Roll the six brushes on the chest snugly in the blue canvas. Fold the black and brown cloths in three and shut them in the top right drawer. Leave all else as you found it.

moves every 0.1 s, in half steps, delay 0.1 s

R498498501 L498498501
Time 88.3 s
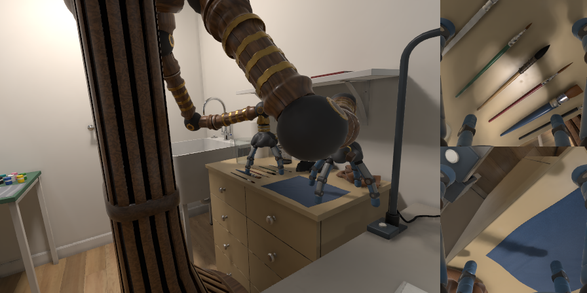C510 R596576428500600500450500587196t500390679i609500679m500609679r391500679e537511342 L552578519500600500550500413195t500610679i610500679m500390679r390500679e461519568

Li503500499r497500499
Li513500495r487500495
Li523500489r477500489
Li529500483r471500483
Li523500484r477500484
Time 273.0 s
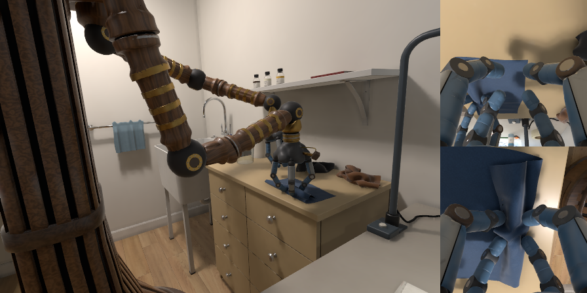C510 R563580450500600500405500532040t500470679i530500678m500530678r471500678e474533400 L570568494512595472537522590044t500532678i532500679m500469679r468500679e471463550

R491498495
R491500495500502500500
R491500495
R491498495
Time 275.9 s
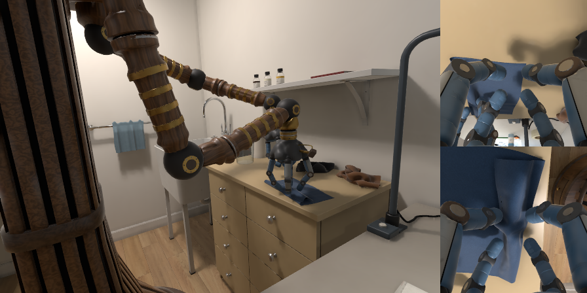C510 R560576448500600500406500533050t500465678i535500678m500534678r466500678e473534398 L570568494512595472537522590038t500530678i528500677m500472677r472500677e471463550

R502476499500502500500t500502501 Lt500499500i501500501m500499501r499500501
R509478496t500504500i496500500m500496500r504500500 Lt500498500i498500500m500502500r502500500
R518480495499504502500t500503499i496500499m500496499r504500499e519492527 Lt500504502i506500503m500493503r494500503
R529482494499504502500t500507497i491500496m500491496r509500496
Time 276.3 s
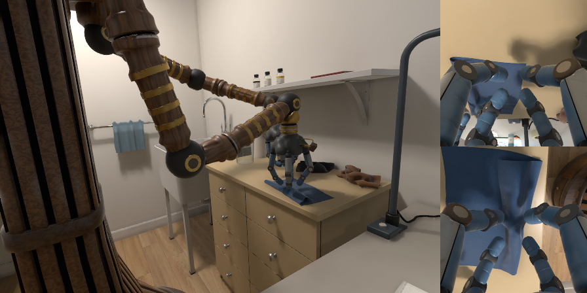C510 R562572448500600500406500535043t500469679i532500679m500531679r469500679e475533401 L570568494512595472537522590032t500527678i525500677m500475677r475500677e471463550

R533488495500504500500t500501499i498500499m500498499r502500499 L501498496502500501500
R532492491500506500500t500503499i495500498m500494498r506500498 L502500492504502501500i502500501r498500501
R530496490t500497501i503500501m500502501r498500501 L501502488506502502500
R529498492502504499500t500502500i497500499m500496499r504500499 L505504485508504502500
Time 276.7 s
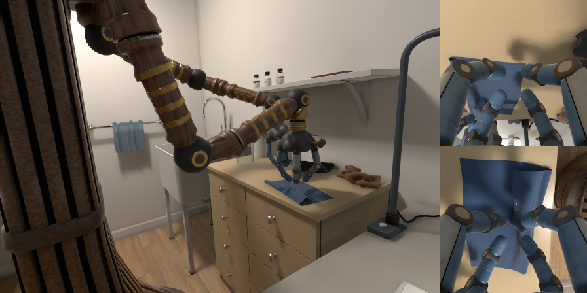C510 R569569447499600500408499538033t500473677i527500677m500525677r475500677e480531405 L571568494511596473538521590039t500530679i529500679m500471679r471500679e473463548

R528498491502504499500t500498502i503500502m500505502r496500502 L506506481510504503500
R528500491502504501500r496500502 L506506481512504503500
R529500494500504500500 L508506479512504503500
R529502492501504498500t500499500 L508506479512504503500
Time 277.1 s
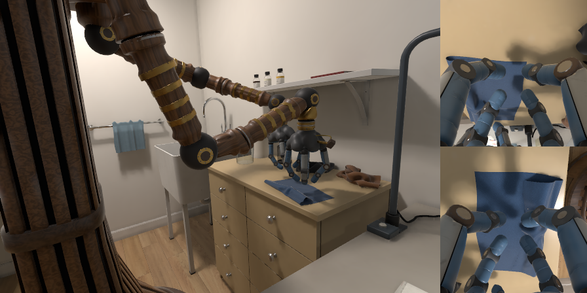C510 R577570445499600501409498541039t500471679i529500678m500529678r471500679e484529407 L573570489507598481541514590039t500530679i529500679m500471679r471500679e478462541

R528504491502504499500 L508506481512504503500
R528504491502504499500 L506506481512504503500
R527506493 L506506481512504503500
R523508492500504500500 L508506481512504503500e527494450
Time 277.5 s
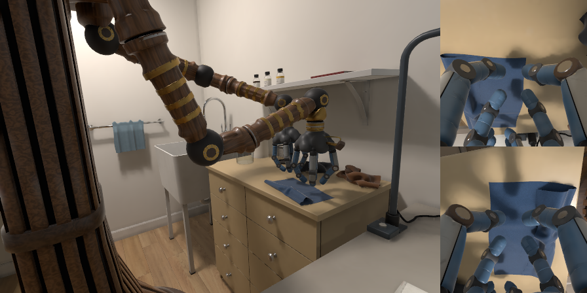C510 R583571443499600502410498543040t500470679i529500678m500530679r471500679e488527408 L574572486504599488543509590039t500530679i529500679m500471679r471500679e484461533

R520508495 L507504483510504503500
R516508494502502499500 L505504485510504503500
R512506495 L501504488508504502500
R507504498500502500500 L501502490506502502500
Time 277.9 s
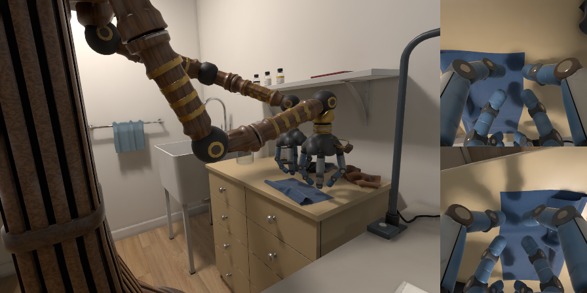C510 R588573442499600503411497545040t500470679i529500678m500530679r471500679e491526409 L576574483501600495545504589039t500530679i529500679m500471679r471500679e488460525

R502500501 L499500498
hold
hold
hold
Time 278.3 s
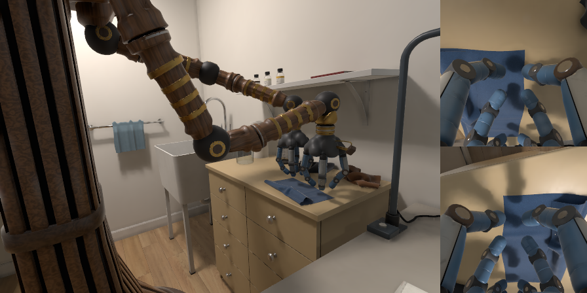C510 R589574442498600503411497546040t500470679i529500678m500530679r471500679e492525409 L576574482501600497546503589039t500530679i529500679m500471679r471500679e489460523

hold
hold
R498500499 L498500499
R500504500 L498504499
R499508502499500498500 L498508501
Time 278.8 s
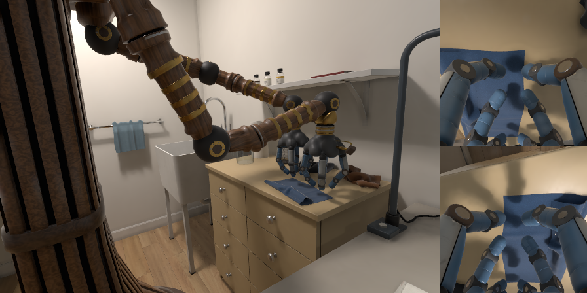C510 R589574442498600503411497546040t500470679i529500678m500530679r471500679e492525409 L577574482501600497546503589039t500530679i529500679m500471679r471500679e489461523

R498510501 L498510501502500501500
R496512501498500499500 L498510501
R498512501 L498512499502500499500
R498512501498500499500 L498512499502500499500
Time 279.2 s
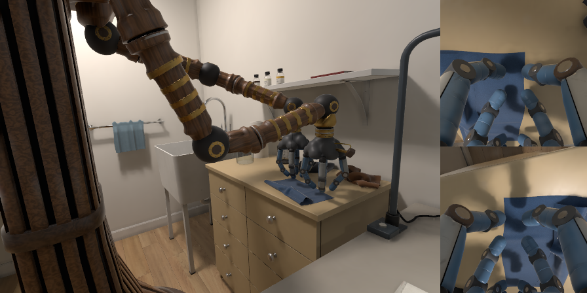C510 R589578442499600502411498546040t500470679i529500678m500530679r471500679e491526409 L577578482500600498545502589039t500530679i529500679m500471679r471500679e489462521

R498512499 L498512499502500501500
R498512499498500499500 L498512501502500501500
R498510499 L498512501
R498506501499500498500 L498508501
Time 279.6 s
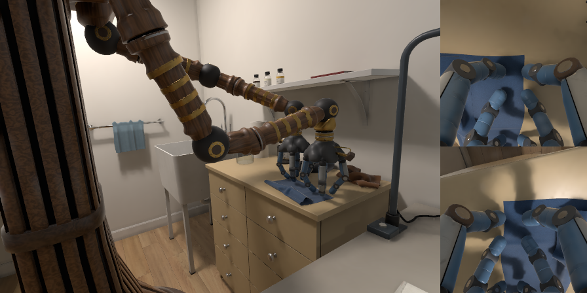C510 R589580442499600501411499546040t500470679i529500678m500530679r471500679e491526408 L577580482500600499546501589039t500530679i529500679m500471679r471500679e489464518

R498504501 L496504499502500501500
R498502501
Li501500500
L498500501r499499500
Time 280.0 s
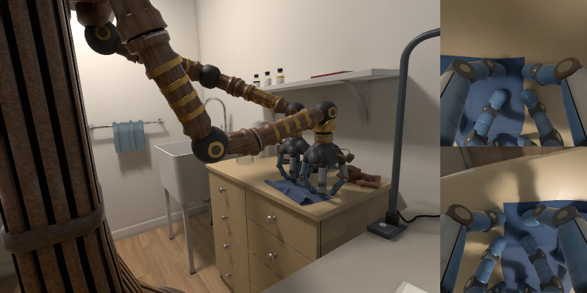C510 R589581442500600500411500546040t500471679i529500678m500530679r471500679e491526408 L577581482499600500546500589039t500530679i529500679m500471679r471500679e490465517

Rm499500500
Rt500503500i498499500m499498500r503500500 Lt500498500i498500500m500502500r502499500
R496500501t500505500i496500500m500496500r505500500 L494500500t500496500i496500500m500504500r504500500
R494500500m500496500 Lt500495500i496500500
R492500498t500505500i496500500m500496500r505500500 L492500500t500495500i496500500m500504500r505500500
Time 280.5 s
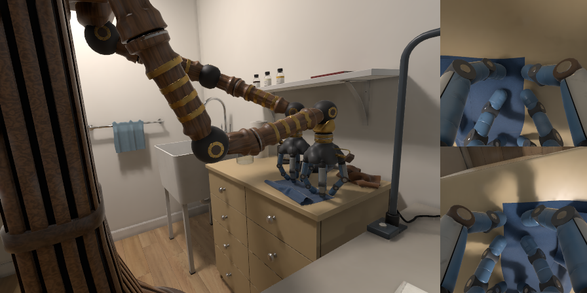C510 R589581442500600500411500546034t500474679i527500678m500528679r474500679e491526408 L577581482499600500546500589034t500527679i527500679m499473679r473500679e489465517

Rt500505500i496500500m500495500r505500500 Lt500496500i496500500m501504500r505500500
R494502498t500505500i496500500r505500500 L494502500t500496500i496500500m501504500
R492502498t500505500i496500500m501495500r505500500 L492502500t500495500i496500500m501505500r505500500
Rt500505500i496500500m501495500r505500500 L492502500i496500500m501505500r505500500
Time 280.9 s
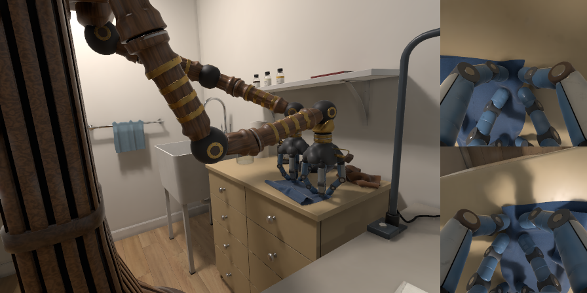C510 R588581442500600501411500546023t500481679i522500678m499523679r480500679e490527408 L576581482500600500545500589024t500521679i522500679m499477679r479500679e489465518

R494502498t500505500i496500500m501495500r505500500 L494502500t500496500i496500500m501505500r505500500
R492502498t500505500i496500500m501495500r506500500 L493502502t500495500i496500500m501505500r505500500
Rt500505500i496500500m501495500r506500500 L491502502i496500500m502505500r505500500
R495502496t500505500i496500500m501495500r506501500 Lt500495500i495500500m502505500r505500500
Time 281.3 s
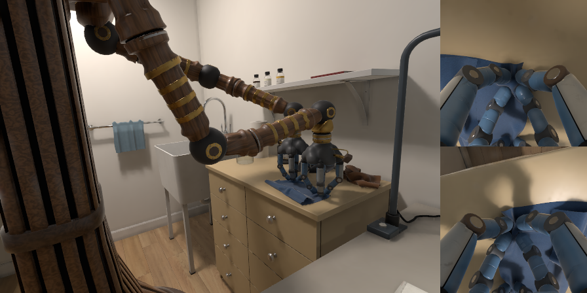C510 R587581442500600501411500546012t500487679i517500679m498518679r486499679e489527407 L575581481500600500546500589013t500515679i517500679m498482679r484500679e489465518

R495504496t500505500i495500500m502494500r506501500 L493504504t500495500i495500500m502505500r505500500
R493504496t500506499i495500500m502494499r506500499 L493504504t500495500i495500500m502503500r505500500
Rt500507499i495500500m502498499r508500501 L493504504t500495500i495500500m503500500r506500500
R495506496498500501500t500508499i493500499r509501500 Lt500494499i493500499r507500499
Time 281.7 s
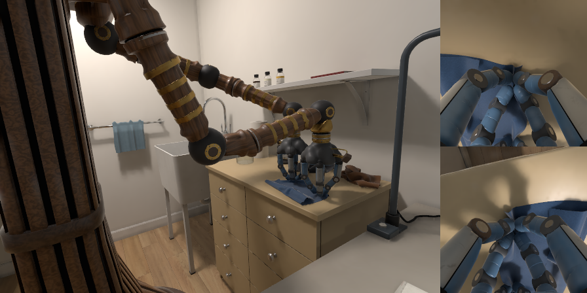C510 R586581442500600501411500546007t500489681i515500680m498516680r488499681e489527407 L575581481500600500546500589008t500512680i514499680m498484680r487500680e489465519

R495508496t500509499i492499499r510500499 L493506502t500492499i498501499m501500499r509500501
Ri490499499 Lt500491499r510500499
Ri489499499 Lt500491498i493502497m500504498r509500497
Rt500511495i490499494m500492497r511499495 Lt500490494i488501495m500510496r512501494
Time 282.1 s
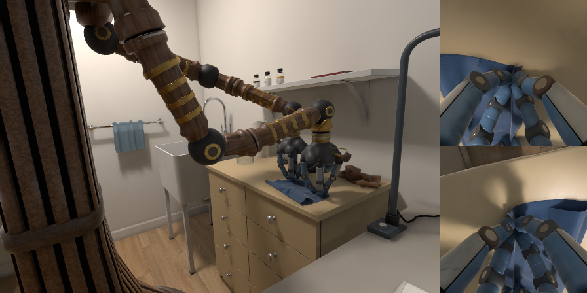C510 R586580441501600500411500546008t500490684i513501683m500517680r490501684e489527407 L575580481500600500545500589008t500510683i513499680m500483680r492498683e489464520

Rt500515493i487499491m500487494r517499492 Lt500487491i483501492m500516493r517502491
Rt500517492i485499489m499485493r520499491 Li484502492
Rm499485492
hold
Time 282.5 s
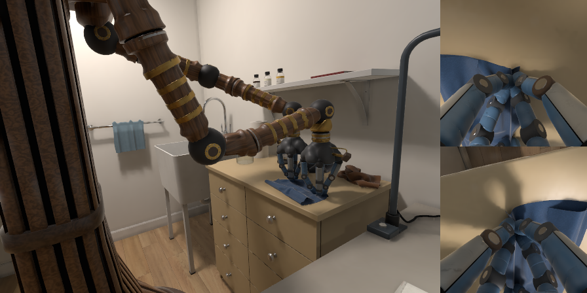C510 R586580441500600500411500546006t500491683i509502680m501516680r491501683e489527407 L575581481500600500545500589006t500511682i508498679m502485680r493499682e489464519

hold
R496508499 L494506500
R496506499 L494504500e502500492
R496500499 L494500500
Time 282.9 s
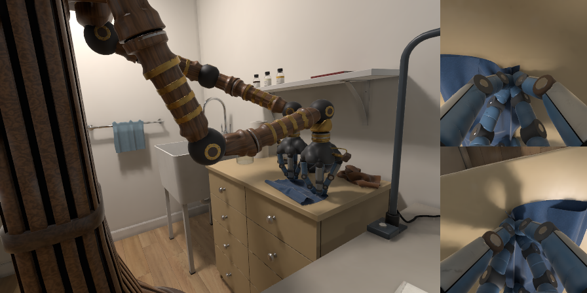C510 R586580441500600500411500546005t500491683i509502680m501516680r491501683e489527407 L575581481500600500545500589006t500511682i507498679m502485680r493499682e489464520

R496496499 L496494501
R498492499 L496490501
R498486501 L498486501
R499484502 L498486501
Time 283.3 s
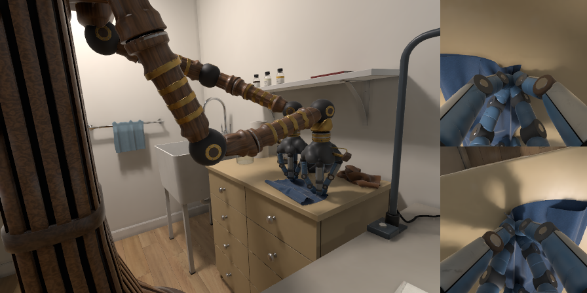C510 R586579441500600500411500546005t500491683i508503680m501516680r490501684e489527407 L575579481499600500546500589007t500511682i508498679m502484680r493498682e489463520

R499488502500498500500 L498488501
R501494502500496500500 L499492502498498499500
R503496503500496500500 L501494502498494499500
R503496505502494501500 L501494504
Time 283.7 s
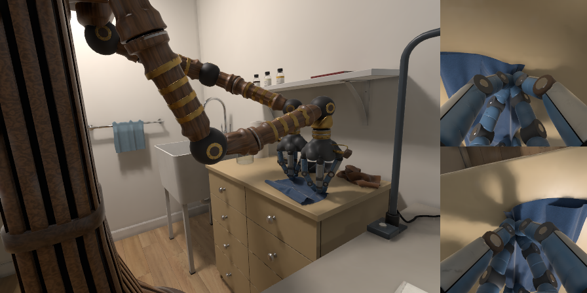C510 R587578442500600500410500544005t500491683i508503680m501516680r490501684e490526408 L575578481500600500544501590007t500511682i508498679m502484680r493499682e489462521

R503496505502494501500 L499496504501494498500
R505496506500494500500 L499496504499494498500
R506496508500494500500 L498496506498494499500
R505496510501494498500 L500496508500494500500
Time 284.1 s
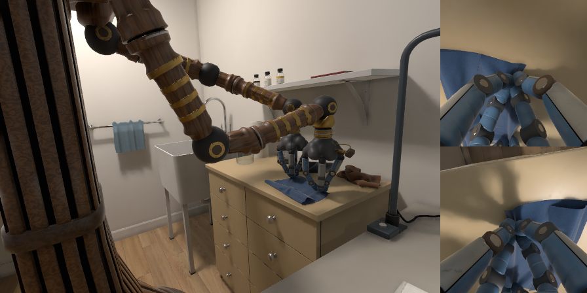C510 R588577443499600501408499540005t500491683i508503680m501516680r490501684e492525409 L575577482500600499541501591007t500511682i508499679m502484680r493499682e489462522

R507496510502496499500 L500496508500494500500
R509496511502496501500e516488517 L500496508498494499500
R509496511500494500500e517486520 L498496508498494499500
R509496513500494500500 L498498508498494499500
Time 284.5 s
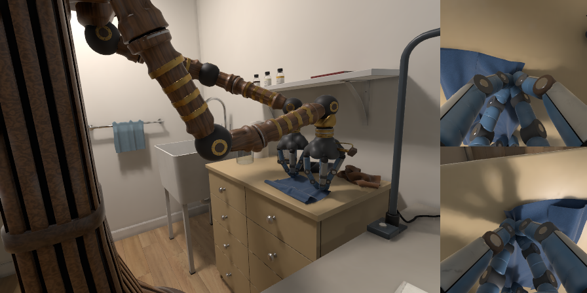C510 R591577445499600502407498536005t500491683i508503680m501516680r490501684e494524411 L576577484500600498536502593007t500511682i508499679m502484680r493499682e488462523

R511496514502494501500 L499496510500494500500
R511496514502494499500 L499498510501494498500
R511498514501494498500 L500498508499496498500
R511498514500496500500 L499498510498496499500
